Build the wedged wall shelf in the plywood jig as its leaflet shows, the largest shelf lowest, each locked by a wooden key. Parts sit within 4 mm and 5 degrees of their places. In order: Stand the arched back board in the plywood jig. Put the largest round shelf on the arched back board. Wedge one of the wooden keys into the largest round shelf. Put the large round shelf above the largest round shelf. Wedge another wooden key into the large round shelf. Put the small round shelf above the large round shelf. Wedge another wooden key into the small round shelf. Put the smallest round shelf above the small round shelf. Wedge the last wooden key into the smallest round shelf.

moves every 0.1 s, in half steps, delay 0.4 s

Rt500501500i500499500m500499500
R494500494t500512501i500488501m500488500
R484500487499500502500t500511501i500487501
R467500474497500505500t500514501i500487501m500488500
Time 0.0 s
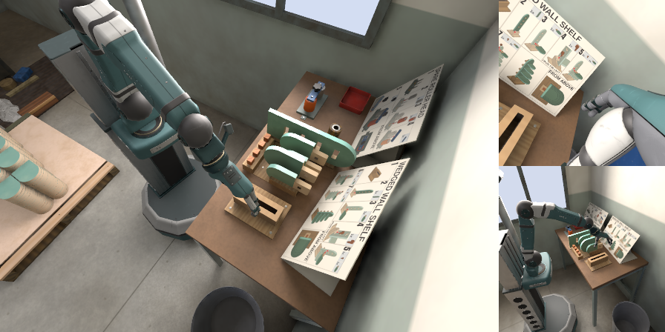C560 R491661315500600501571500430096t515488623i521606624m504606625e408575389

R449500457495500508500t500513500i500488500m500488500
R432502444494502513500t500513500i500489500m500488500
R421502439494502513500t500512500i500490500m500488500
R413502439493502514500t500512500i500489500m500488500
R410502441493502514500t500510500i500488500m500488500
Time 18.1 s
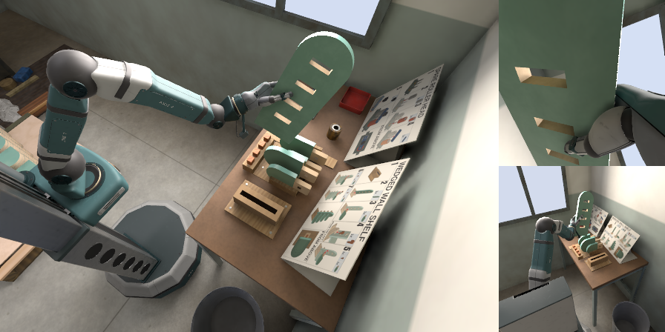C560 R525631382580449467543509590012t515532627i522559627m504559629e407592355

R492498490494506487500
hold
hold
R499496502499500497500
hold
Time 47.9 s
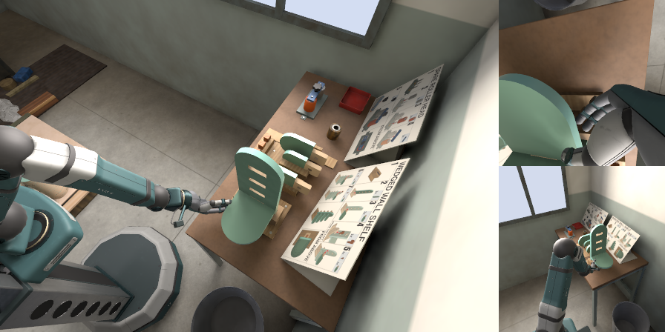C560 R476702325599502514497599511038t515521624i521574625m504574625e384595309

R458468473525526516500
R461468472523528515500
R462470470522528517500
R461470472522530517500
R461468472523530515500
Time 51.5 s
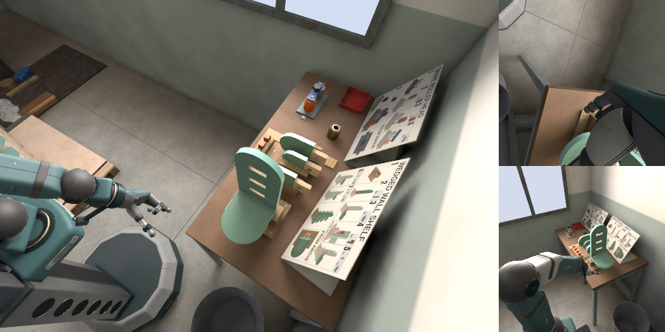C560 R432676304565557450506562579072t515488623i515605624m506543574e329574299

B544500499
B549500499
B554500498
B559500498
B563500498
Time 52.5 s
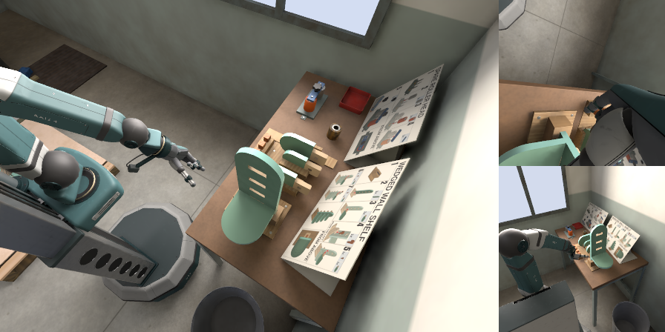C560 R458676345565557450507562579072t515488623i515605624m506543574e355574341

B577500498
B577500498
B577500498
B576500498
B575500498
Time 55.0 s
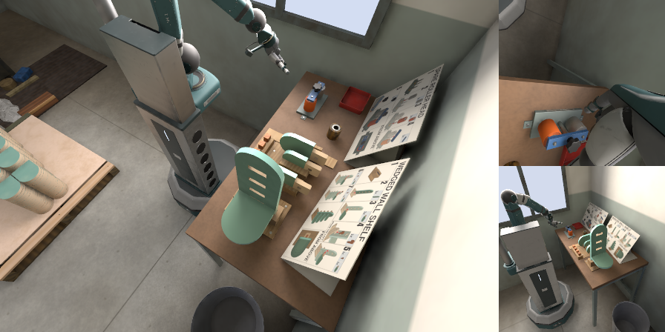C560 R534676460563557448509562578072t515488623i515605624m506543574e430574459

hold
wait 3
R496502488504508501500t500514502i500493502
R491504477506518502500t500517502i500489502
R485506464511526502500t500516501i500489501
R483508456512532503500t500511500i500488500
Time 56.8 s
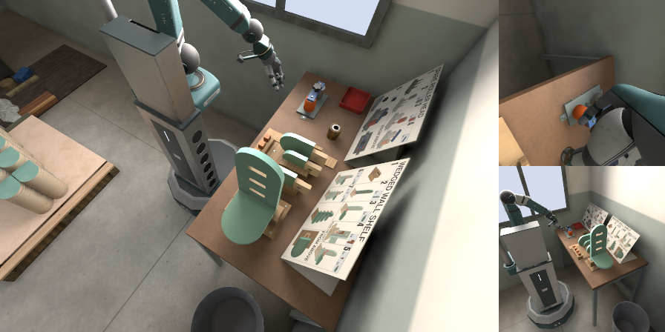C560 R525681440530571436549546574022t515522625i515574626m506543574e429574459

R481508449510536495500i499506501
R483508449510536495500
R483508449512538493500
R481508449512538493500
R481508449510536492500
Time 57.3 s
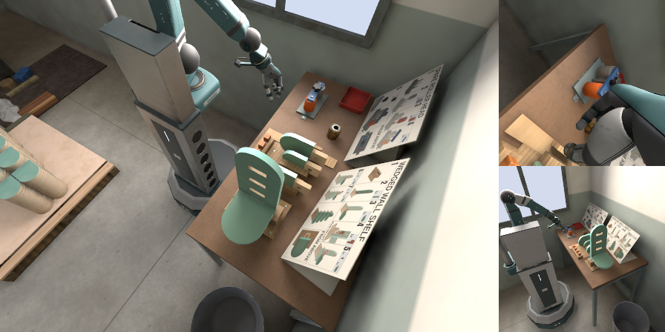C560 R520683428511577438572537559017t515525624i515570625m506543574e430574460

R481508449510536492500
R481508449510536492500
R481508449510536492500
R479508448510536492500
R479508448508536491500
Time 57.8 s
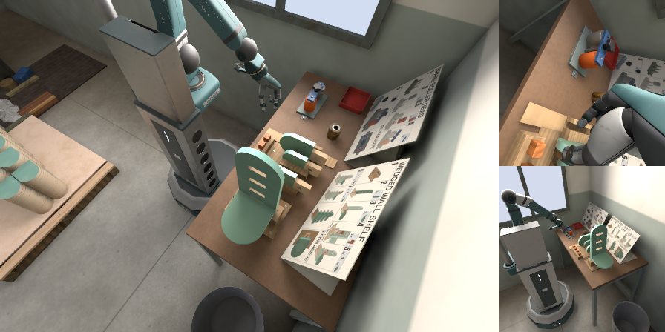C560 R515686416496583445590527534019t515523625i515570625m506543574e432574459

R480508446507536490500
R479508448507534490500
R479508448508536488500
R476508449508536488500
R477510447506536487500
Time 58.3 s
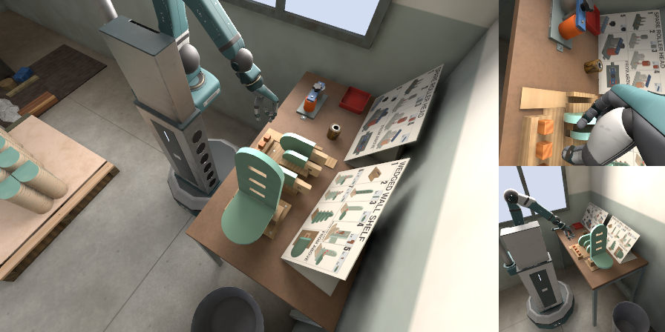C560 R510688404487589456598517505019t515523625i515570625m506543574e436574457

R477510447504534486500
R476512449505534484500
R476518449503532485500
R477538451499526487500
R480554461497516491500
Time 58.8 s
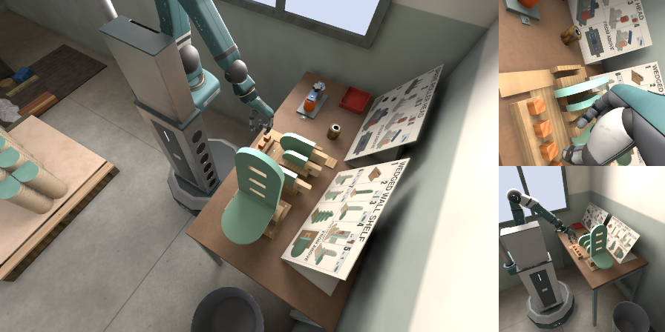C560 R505691391485593468596507474019t515523625i515570625m506543574e439574452

R484552473496508495500
R489540483496504499500
R494522491
hold
hold
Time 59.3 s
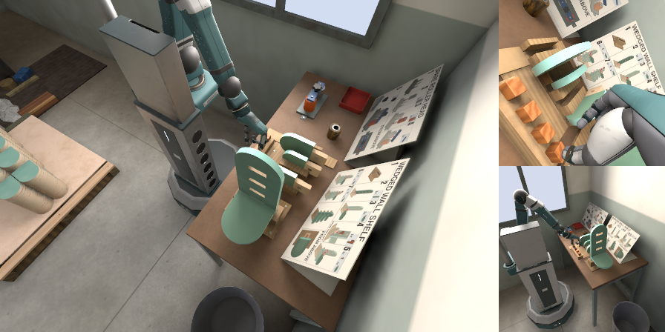C560 R500700380488595472588497453019t515523625i515570625m506543574e447577442

hold
R499510497
R497520493497500501500
R494530491
R495532490
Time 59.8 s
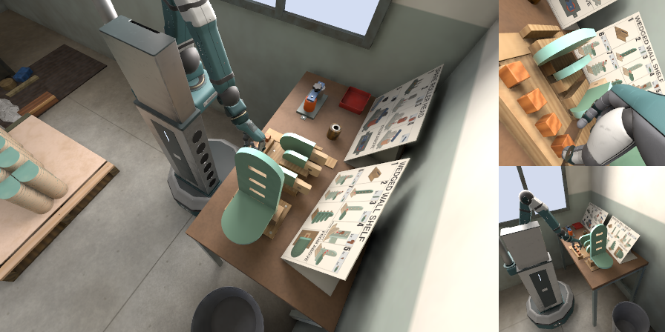C560 R499703378488595470588496453019t515523625i515570625m506543574e449578439

R497530491499502502500
R497524491
R498514496
hold
hold
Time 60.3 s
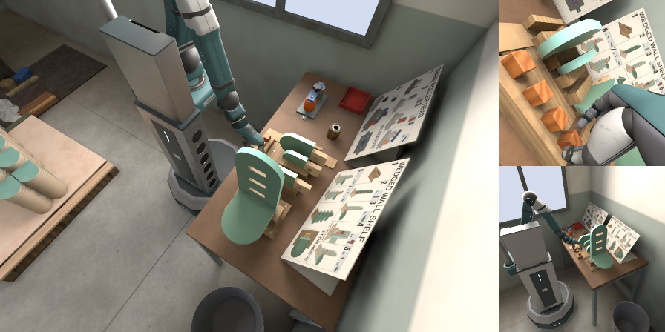C560 R498710377487594469588496452019t515523625i515570625m506543574e454581432

hold
Rt500507499i500496500
R500500500
Rt500506500i500496500
Rt500503500i500496500
Rt500503500i500496500
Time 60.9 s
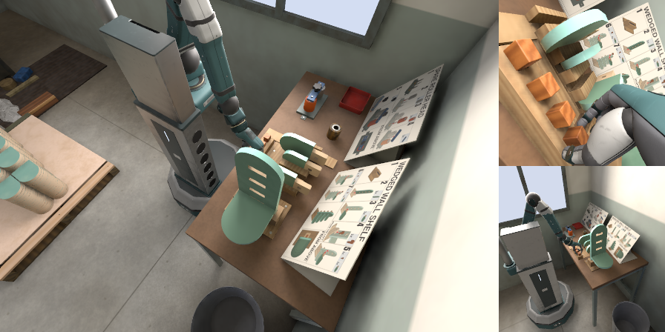C560 R497712376487594469588496452019t515523625i515570625m506543574e455582431

Rt500504500i500496500
Rt500499500i500498500
Rt500504499i500496499m500500499
Rt500509497i501491497m500500497
Rt501513496i502488496
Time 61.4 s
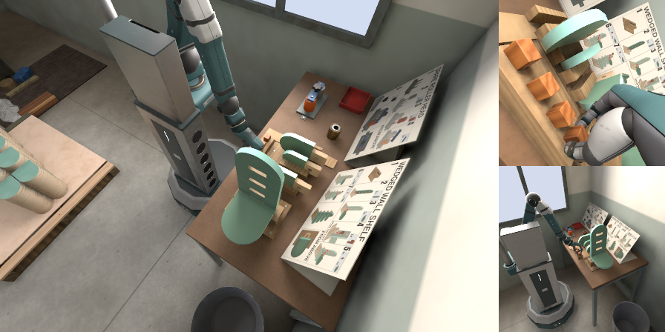C560 R497712376487594469588496452009t515530624i515565625m506543574e455582431

Rm500500497
Rt501513497i502489497m500500497
Rm500500497
Rm500500497
Rt501512496m500500497
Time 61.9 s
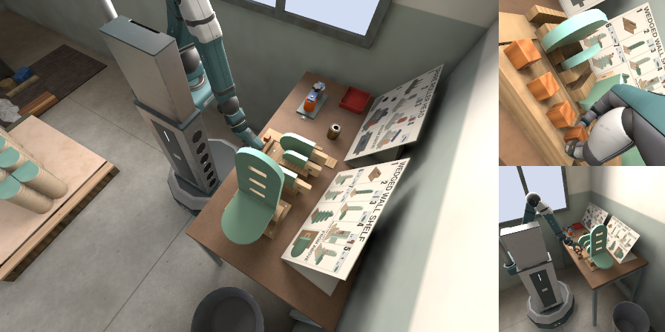C560 R497712376487594469588496452007t515531624i515563625m506543572e455582431

R500494500
R500482500m500500497
R500468500
R500456500m500500497
R500444500
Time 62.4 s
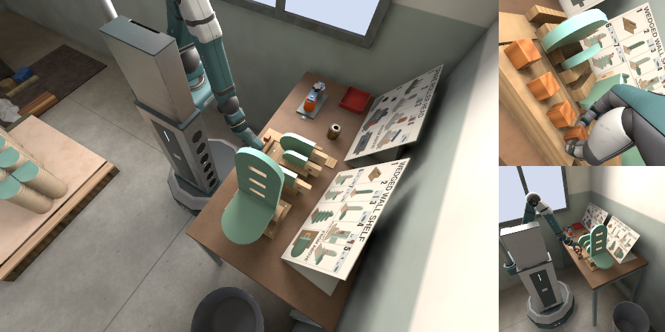C560 R497712376487594469588496452007t515531624i516563625m506544568e455582431

R500428500
R500414500m500501499
R501400498
R513400492
R534408481503498499500
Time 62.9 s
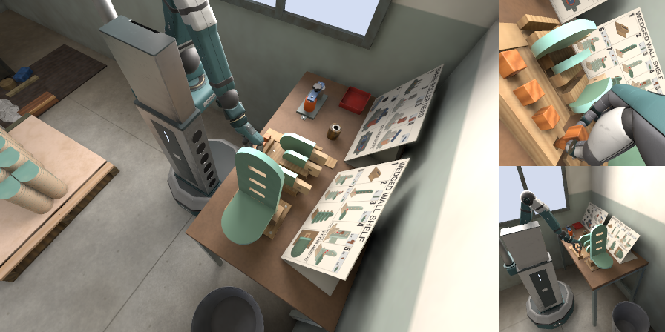C560 R497701376487594469588496452007t515532624i516563625m507544564e446577442

R557430468503496499500
R576458456503496499500
R585480450506496499500
R587490451
R573494462504498498500
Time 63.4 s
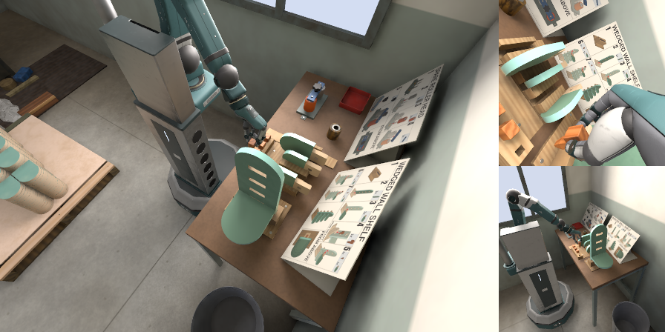C560 R502677373488595470588496453007t515532624i516563625m507544563e437574453

R550496475501498498500
R528496487
R512498496
hold
hold
